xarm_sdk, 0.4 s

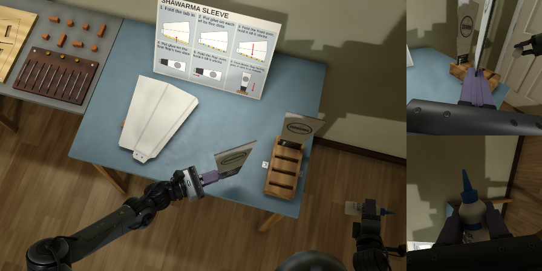R 409 -408 916, 78 -32 -54, -61 -14 -78, 39. L 513 37 928, 34 -94 -2, -94 -34 0, 2. Base. Camera 204 89 2091, 35 1 -94, 1 -100 0
right.set_servo_cartesian([408.7, -407.8, 915.7, -124.6, -17.9, -100.7])
right.set_gripper_position(351)
left.set_servo_cartesian([512.6, 37.4, 927.8, 165.9, -88.9, -55.8])
left.set_gripper_position(20)
base.move(0.0, 0.0, 0.0)

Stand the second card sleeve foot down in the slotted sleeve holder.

right.set_servo_cartesian([409.9, -405.6, 916.0, -124.6, -17.8, -100.7])
right.set_gripper_position(9)
left.set_servo_cartesian([514.2, 39.4, 928.6, 169.8, -88.9, -59.8])
left.set_gripper_position(1)
base.move(38.5, 77.7, -9.8)
